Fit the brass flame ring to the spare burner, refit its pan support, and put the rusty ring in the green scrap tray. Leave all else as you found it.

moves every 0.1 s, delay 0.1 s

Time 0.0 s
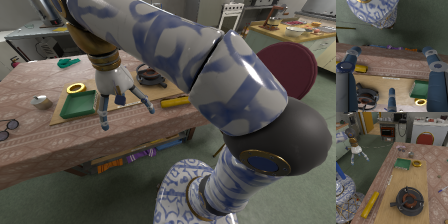C550 R467569309500600500400500507142t500418647i571541647m429541647e532531267

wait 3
Re501496498
hold
Re501491497
Re502489496
Re502487496
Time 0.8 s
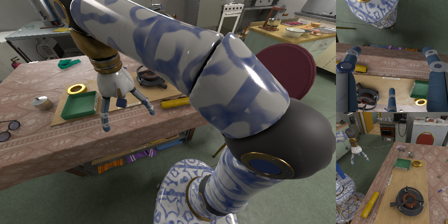C550 R467571309500600500400500507142t500418647i571541647m429541647e532532266

R500501500e502487496
Re502486496
Re502485496
Re501483496
Re501481496
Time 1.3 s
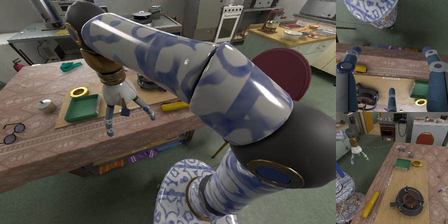C550 R467579309501600500400501507142t500418647i571541647m429541647e533532264

Re501480496
Re501480497
Re501480498
R500500500e501480498
Re500480499
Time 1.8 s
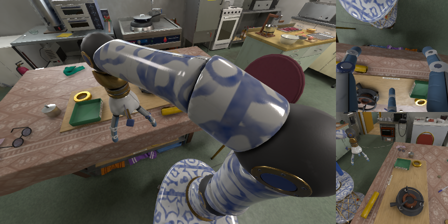C550 R468589309501600500400501507142t500418647i571541647m429541647e533532262

Re500480499
Re500480500
Re500480501
Re500480501
Re499480502
